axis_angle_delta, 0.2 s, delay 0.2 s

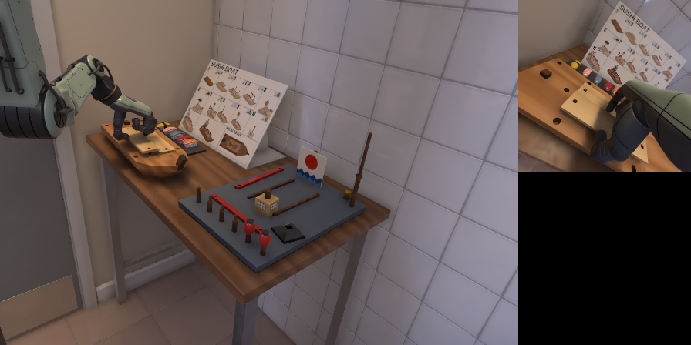R 303 471 905, 3 4 -100, 96 28 4, 28, tips 22 24 129, 22 89 131, 8 54 76, -13 51 67. Base. Camera 230 -644 1372, 38 80 -46, 92 -37 10

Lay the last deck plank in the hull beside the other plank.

position: 0.0 0.0 -0.8; gripper: 1.3; thumb: 0.0 0.8 -0.2; index: 0.1 -0.8 -0.2; middle: 0.0 0.0 0.1; ring: 0.0 0.0 0.0
base: 0.0 0.0 0.0
